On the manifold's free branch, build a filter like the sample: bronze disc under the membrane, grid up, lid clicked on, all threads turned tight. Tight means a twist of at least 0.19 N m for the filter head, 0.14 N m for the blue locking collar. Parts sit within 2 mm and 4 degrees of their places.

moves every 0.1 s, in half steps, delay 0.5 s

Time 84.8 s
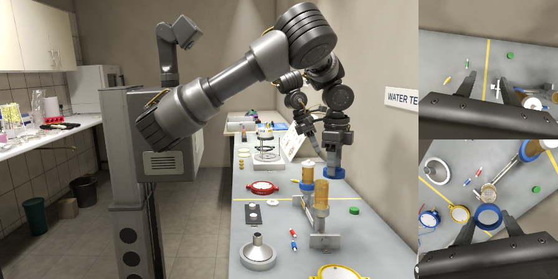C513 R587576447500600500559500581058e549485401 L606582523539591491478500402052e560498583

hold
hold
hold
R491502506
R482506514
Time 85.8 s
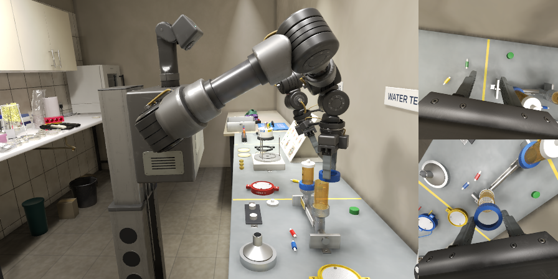C513 R586580450500600500558500581058e551487403 L606582523539592491478500402052e560498583

R500528500
R500516500
R498508500
hold
hold
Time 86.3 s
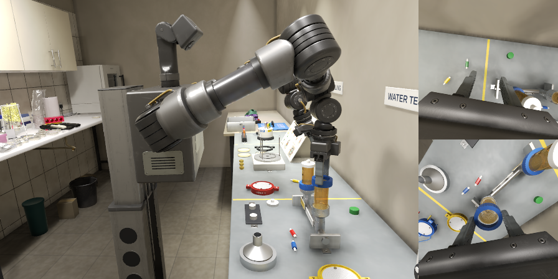C513 R582586452500600500558500581058e552490404 L606582523539591491478500402052e560498583

hold
R500512500
R500528500
R500546500
R500554500
R500556500
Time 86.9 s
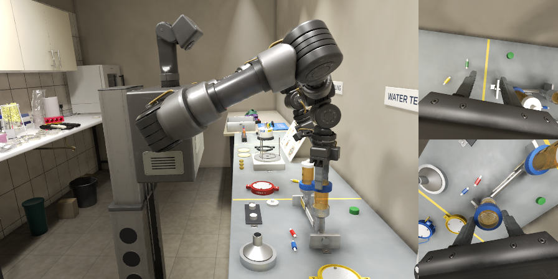C513 R582589452500600500558500581058e554492404 L606582523539591491478500402052e560498583

R498554500
R500544502
R498532502
R500516500
R500506500
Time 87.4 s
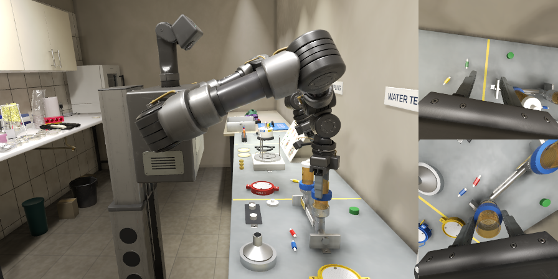C513 R582597452500600500558500581058e556497404 L606582523539591491478500402052e560498583

hold
hold
R500502500500532500500
R500502500500566500500
R500502500500598500500e502516491
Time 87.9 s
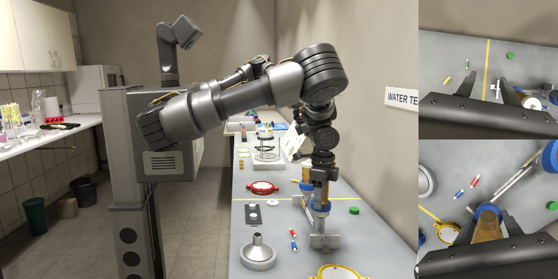C513 R582605453500600500558500581058e558504405 L606582523539591491478500402052e560498583

R500502500500614500500
R500502500500626500500
R500502498500626500500
R500502498500626500500
R500502498500628500500e504524489
R500502498500628500500
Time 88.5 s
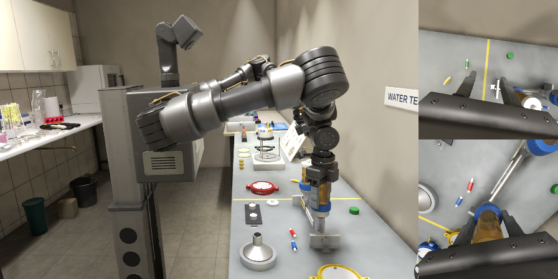C513 R582605453500600500582500557058e558506404 L606582523539591491478500402052e560498583

R500502498500628500500e501512496
R500502498500626500500e500500500
R500502498500628500500
R500502498500628500500e500500500
R500502498500626500500e500500498
